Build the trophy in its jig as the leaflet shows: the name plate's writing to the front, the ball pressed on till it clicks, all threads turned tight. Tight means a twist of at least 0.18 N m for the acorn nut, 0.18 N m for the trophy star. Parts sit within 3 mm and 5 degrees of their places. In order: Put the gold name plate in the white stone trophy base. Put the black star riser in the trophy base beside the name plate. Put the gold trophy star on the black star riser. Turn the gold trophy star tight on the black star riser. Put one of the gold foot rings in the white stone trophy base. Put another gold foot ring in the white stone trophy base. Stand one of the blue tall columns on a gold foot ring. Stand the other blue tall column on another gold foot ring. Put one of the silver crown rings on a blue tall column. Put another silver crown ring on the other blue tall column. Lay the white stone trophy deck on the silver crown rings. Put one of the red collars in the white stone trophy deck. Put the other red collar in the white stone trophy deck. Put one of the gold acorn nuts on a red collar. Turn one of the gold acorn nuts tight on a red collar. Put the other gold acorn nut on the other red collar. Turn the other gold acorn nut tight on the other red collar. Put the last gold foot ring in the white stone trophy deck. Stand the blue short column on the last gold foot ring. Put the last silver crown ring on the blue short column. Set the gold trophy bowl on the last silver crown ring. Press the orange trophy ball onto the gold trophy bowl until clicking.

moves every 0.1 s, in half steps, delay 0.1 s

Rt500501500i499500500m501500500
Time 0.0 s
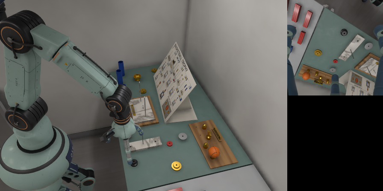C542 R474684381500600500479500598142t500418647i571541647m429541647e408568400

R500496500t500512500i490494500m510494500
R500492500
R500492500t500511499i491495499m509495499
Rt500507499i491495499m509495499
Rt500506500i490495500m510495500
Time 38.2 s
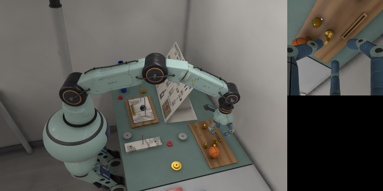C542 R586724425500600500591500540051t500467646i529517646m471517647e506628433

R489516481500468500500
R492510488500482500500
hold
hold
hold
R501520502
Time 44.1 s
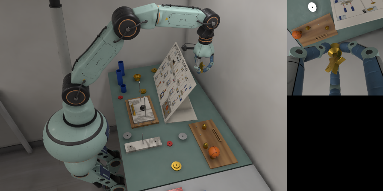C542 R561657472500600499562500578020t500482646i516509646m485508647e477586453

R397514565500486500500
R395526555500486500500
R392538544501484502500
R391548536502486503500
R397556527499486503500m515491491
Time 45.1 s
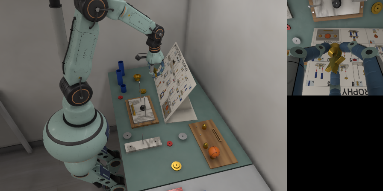C542 R505683495500600499539501592020t500481646i516509646m486508646e448569455

R447610500501490502500
R458612499500492500500
R472608498500492500500
R483600497
R493582497502496499500
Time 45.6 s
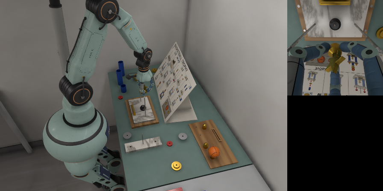C542 R492713495500600499530501595020t500481646i516509646m486508646e458576465

R499560498502496499500
R500542500
R500530500
R500516500
hold
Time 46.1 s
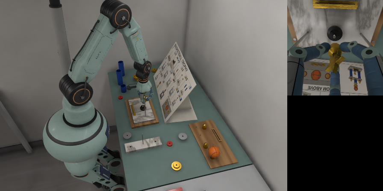C542 R491729494500600499528501596020t500481646i516509646m486508646e468586473

hold
hold
R499502498
R496506498
R493508497
R493508497
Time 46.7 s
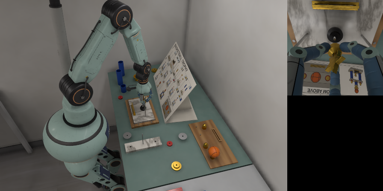C542 R491730494500600500528501596020t500481646i516509646m486508646e469586473

R495506496
R495506496
R494508499
R494508499
R497508499
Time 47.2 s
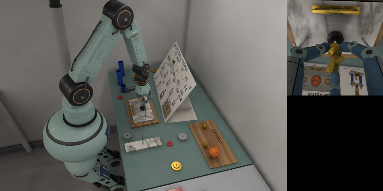C542 R489732493500600500528501596020t500481646i516509646m486508646e469587474

R499510498
R500510500t500512494m515492492
R500510500
R500510500
R500510500
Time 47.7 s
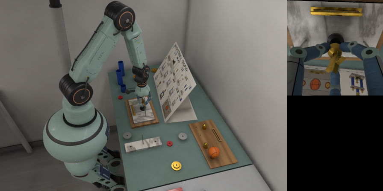C542 R489735493500600499528501596020t500482646i516509646m486508646e471589475

R500512500
R500512500
R500510500
R500500500
hold
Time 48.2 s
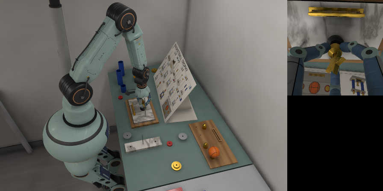C542 R489737493500600500528500596020t500482645i516509646m486509646e472591477

hold
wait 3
R500500500500524500500
R500500500500550500500t500511495i485493493m514492493
R500500500500578500500i486493493m513492493
R500500500500600500500t500510496i487494494m512492494
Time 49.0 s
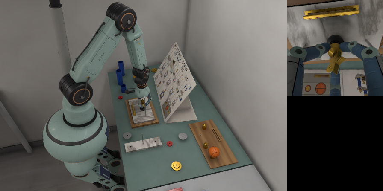C542 R489737493500600500545501589020t500482646i516509646m486509646e472591477

R500500500500610500500
R500500500502608499500m512493494
R501500502502588499500i488494494
R501500502501562502500t500507497i491495496m509495496
R501500502501512502500t500502499i497498499m503498499
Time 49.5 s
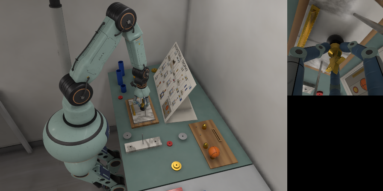C542 R489737493500600500599500516020t500481646i516509646m485508647e472591476

R501500502500462500500t500499500i501501500m499500500
R501500502500424500500t500497500i503502500m498502500
R500502500500402500500t500497500m498503500
R500502500502394499500i503501500
R500500500502390499500m498502500
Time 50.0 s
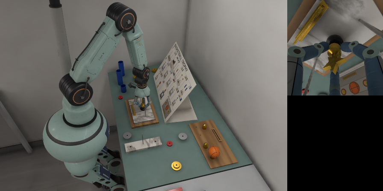C542 R489737493499600500585501553026t500478646i518511646m483510647e472591476

R500500500500390500500m497501499
R500500500499390498500
R500500500499390498500
R500500500500392500500
R500500500500388500500
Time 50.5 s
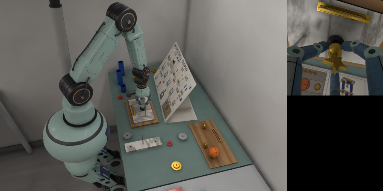C542 R489737493500600500497500600030t500477646i520511646m480511646e472591476

R500500500500394500500t500504500i496498500m504499500
R500500500500412500500
R500500500500442500500t500504500m504498500
R500498500500490500500t500503500i501500500m503498500
R502498499500538500500t500502499i496497498m502498499
